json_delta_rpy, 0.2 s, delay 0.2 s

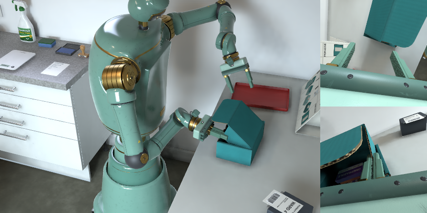R 451 -75 107, 98 -18 -10, -19 -97 -12, 2. L 469 131 224, 44 -26 -86, -89 1 -46, 80. Base. Camera 666 -1429 1153, -29 78 -55, 94 33 -2

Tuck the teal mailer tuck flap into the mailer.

{"right": {"grip": 0.00}, "left": {"position": {"x": -3.4, "y": -31.7, "z": -13.3}, "rotation": {"roll": 0.8, "pitch": 0.0, "yaw": -0.9}}}
